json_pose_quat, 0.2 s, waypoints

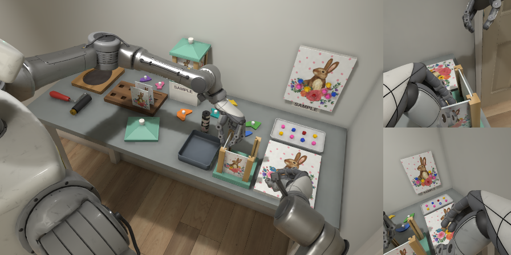R 571 -328 209, 25 70 -67, 94 -34 0, 30, tips 15 27 134, 25 74 135, 6 74 135, -11 74 131. L 642 -108 132, -33 -17 -93, -46 89 -1, 11, tips 16 -34 134, 25 -60 136, 7 -63 134, -11 -46 63. Base. Camera 38 -484 892, 52 48 -71, 69 -72 3
{"right": {"position": [0.571, -0.328, 0.209], "rotation": [0.232, -0.749, -0.524, -0.333], "gripper": 0.030, "thumb": [0.015, 0.027, 0.134], "index": [0.025, 0.074, 0.135], "middle": [0.006, 0.074, 0.135], "ring": [-0.011, 0.074, 0.131]}, "left": {"position": [0.642, -0.108, 0.132], "rotation": [0.183, 0.229, -0.955, 0.047], "gripper": 0.011, "thumb": [0.016, -0.034, 0.134], "index": [0.025, -0.060, 0.136], "middle": [0.007, -0.063, 0.134], "ring": [-0.011, -0.046, 0.063]}, "base": [0.000, 0.000, 0.000]}

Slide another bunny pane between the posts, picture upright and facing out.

{"right": {"rotation": [0.232, -0.749, -0.525, -0.333], "thumb": [0.014, 0.027, 0.134], "index": [0.025, 0.073, 0.135]}, "left": {"position": [0.642, -0.108, 0.134], "gripper": 0.014, "thumb": [0.016, -0.035, 0.134], "index": [0.025, -0.066, 0.135], "middle": [0.007, -0.065, 0.134], "ring": [-0.011, -0.045, 0.069]}}
